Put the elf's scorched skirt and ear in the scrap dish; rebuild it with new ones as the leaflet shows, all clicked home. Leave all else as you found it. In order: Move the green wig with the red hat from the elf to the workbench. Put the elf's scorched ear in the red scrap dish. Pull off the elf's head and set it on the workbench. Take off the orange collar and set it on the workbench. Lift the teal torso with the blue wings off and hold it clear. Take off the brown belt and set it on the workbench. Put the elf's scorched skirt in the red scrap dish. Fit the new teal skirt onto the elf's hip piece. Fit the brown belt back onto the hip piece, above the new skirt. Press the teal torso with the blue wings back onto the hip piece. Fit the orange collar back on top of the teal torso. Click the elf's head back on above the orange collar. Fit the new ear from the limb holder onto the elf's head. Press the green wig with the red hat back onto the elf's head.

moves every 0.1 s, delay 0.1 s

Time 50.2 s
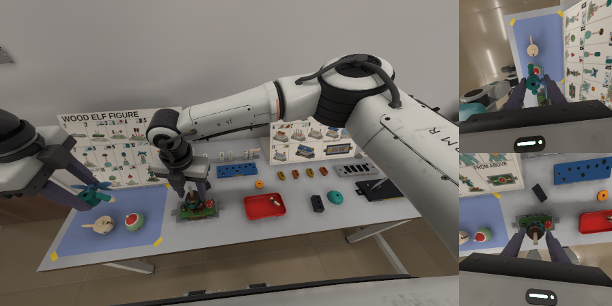C548 R469613306500600500599500487057e542528306 L412590294500600500487500599048e363528236 E495548

R500500500500500500460
R500500500500500500460
R500500500500500500460
hold
R500500500500500500460
R500500500500500500490
R500500500500500500490
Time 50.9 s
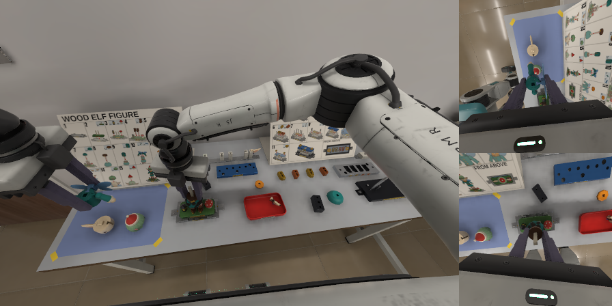C548 R469613306500600500599500487036e542528306 L412590294500600500487500599048e364528236 E495548

R500500500500500500490
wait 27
R500490500
R500480500
R500474500
R500473500
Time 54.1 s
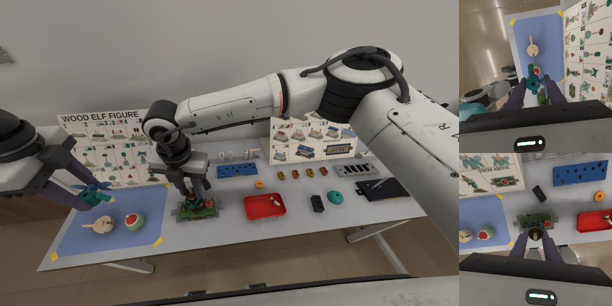C548 R469608306500600500599500487036e543526306 L412590294500600500487500599048e364528236 E495548

R500471500
R500471499
R501472492500497500500
R502474482500493500500
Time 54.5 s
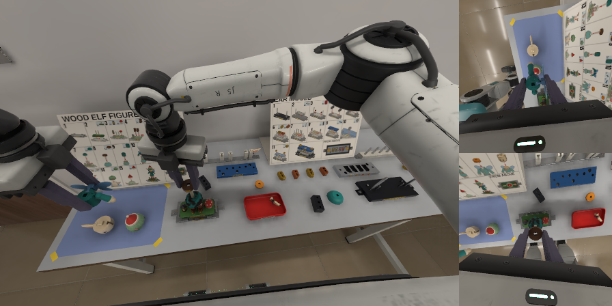C548 R469595305500600500599500487036e544519305 L412590294500600500487500599048e364528236 E495548

R504484470500489499500e502487497
R504497462499485499500e500493498
R504513465499486500500e498501500
R503526473499489500500
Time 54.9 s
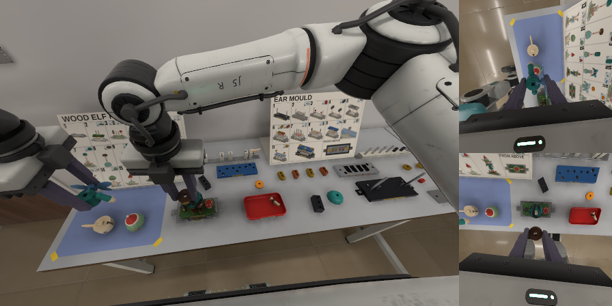C548 R471590292500600500600500506036e545514304 L412590294500600500487500599048e364528236 E495548

R502539484
R501547494
R500551499
R500551501
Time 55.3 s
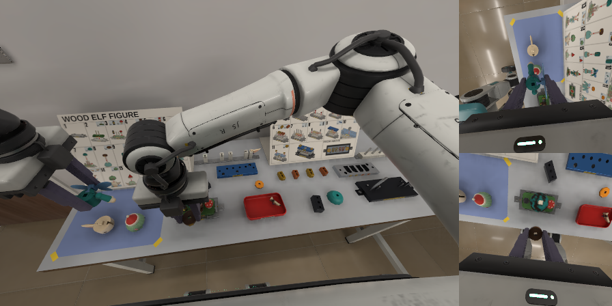C548 R472608286500600499599500513036e542521306 L412590294500600500487500599048e364528236 E495548

R500551501
R500550500
R500544500
R500535500
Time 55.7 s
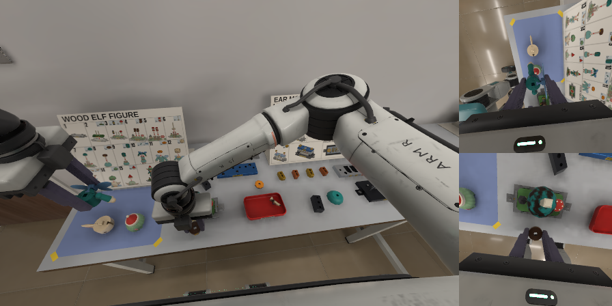C548 R472631286501600499599500513036e539534306 L412590294500600500487500599048e363528236 E495548

R500525500
R500517500501499500510
R501509500
hold
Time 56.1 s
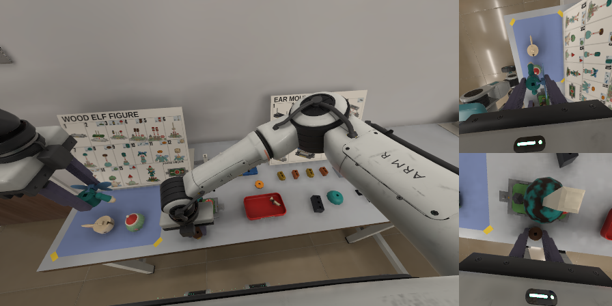C548 R472641286500600500599500513036e537541305 L412590294500600500487500599048e363528236 E495548

hold
hold
hold
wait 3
R500488500
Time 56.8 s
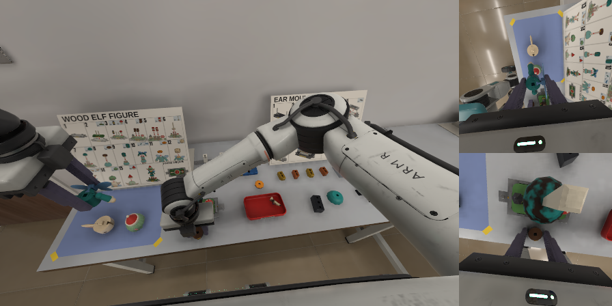C548 R472641286500600500599500513046e537542305 L412590294500600500487500599048e363528236 E495548

R500474500
R500461500
R500452500
R500447500
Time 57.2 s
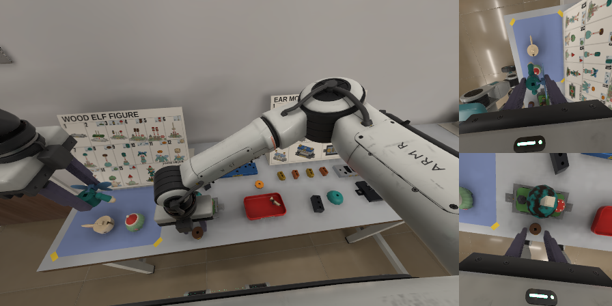C548 R472628286500600500599500513046e539536306 L412590294500600500487500599048e363528236 E495548

R500447500499500500500e509468499
R500447500
R500448501500501500510
R499453508500503499500
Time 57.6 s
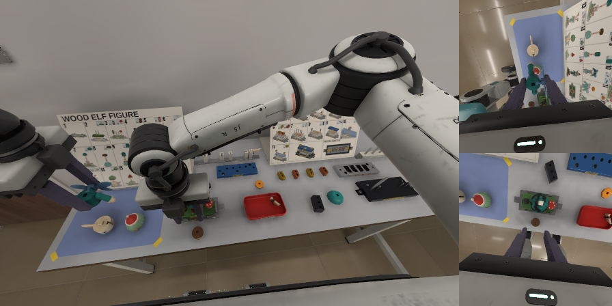C548 R472604287499600500599501513046e543522306 L412590294500600500487500599048e363528236 E495548

R498460517500506499529
R496475529500511500500
R495492537500515500500
R496511536500515499500
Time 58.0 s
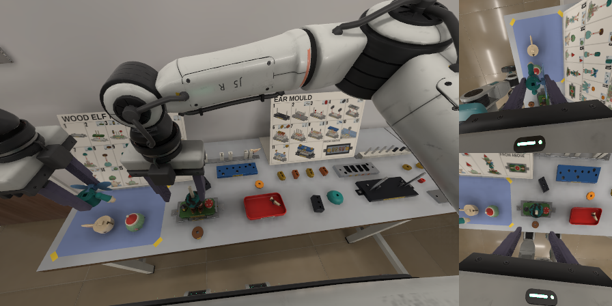C548 R470590296499600500600501501075e545514304 L412590294500600500487500599048e364528236 E495548

R497525528500511500500
R498538516501506500500
R500546506501502500500
R500545501
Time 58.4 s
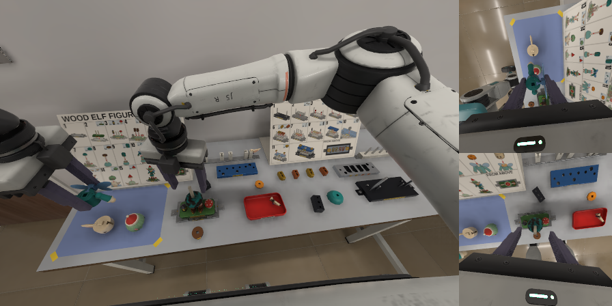C548 R469602306501600499599499487075e543521306 L412590294500600500487500599048e363527236 E495548

R500539499
R500529499
R499520500
R500510500
